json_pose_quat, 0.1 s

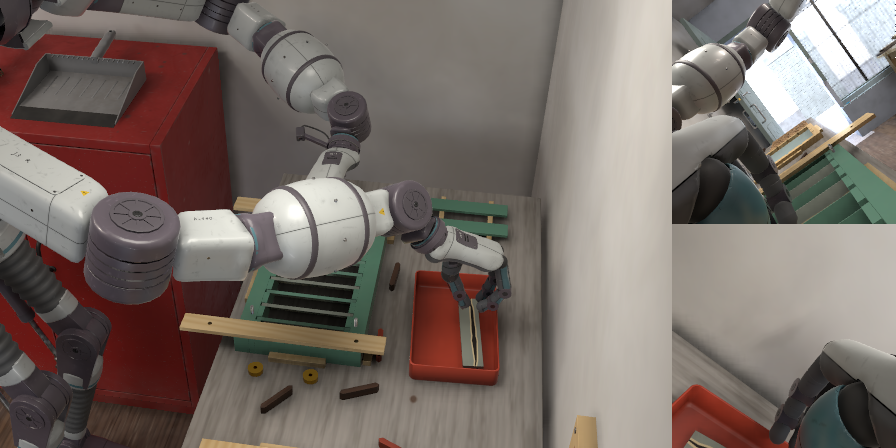R 949 2 88, 14 1 -99, 98 16 14, 8, tips 22 34 153, 30 62 152, 6 63 150. L 634 114 81, 6 -53 -85, -2 85 -53, 35, tips 15 4 153, 29 -50 139, 7 -53 139. Base. Camera 986 -1156 1167, -19 76 -63, 97 24 -1
{"right": {"position": [0.949, 0.002, 0.088], "rotation": [0.050, 0.648, 0.758, 0.052], "gripper": 0.008, "thumb": [0.022, 0.034, 0.153], "index": [0.030, 0.062, 0.152], "middle": [0.006, 0.063, 0.150]}, "left": {"position": [0.634, 0.114, 0.081], "rotation": [0.025, -0.016, 0.961, -0.275], "gripper": 0.035, "thumb": [0.015, 0.004, 0.153], "index": [0.029, -0.050, 0.139], "middle": [0.007, -0.053, 0.139]}, "base": [0.000, 0.000, 0.000]}

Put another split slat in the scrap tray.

{"right": {"position": [0.920, 0.003, 0.108], "rotation": [0.036, 0.590, 0.805, 0.043], "index": [0.030, 0.062, 0.151], "middle": [0.007, 0.063, 0.150]}, "left": {"position": [0.636, 0.121, 0.109], "rotation": [0.023, -0.016, 0.962, -0.271], "gripper": 0.039, "thumb": [0.016, 0.007, 0.153], "index": [0.029, -0.049, 0.139]}}
